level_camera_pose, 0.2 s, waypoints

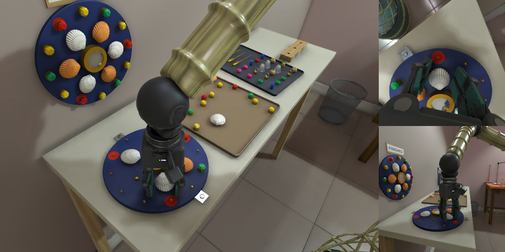R -27 485 320, 0 100 -1, -100 0 -4, 51. Base. Camera 523, 4 69 73, 100 -6 0
R493621330500600499400500496051 B500500500

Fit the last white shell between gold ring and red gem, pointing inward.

R495616332500600499400500496051
